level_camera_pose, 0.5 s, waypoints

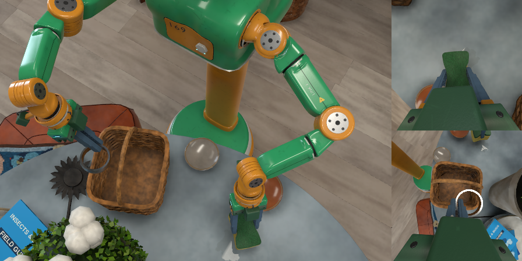R -236 886 333, 35 93 -10, -13 -6 -99, 6. L 119 1059 174, 2 94 -34, -98 -5 -21, 47. Camera 1122, -1 92 38, 100 1 0
R441722333535593490487494401006 L530765294502594466402495479047

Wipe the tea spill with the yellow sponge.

R441722333535593490487494401000 L531759308511594467412494453046
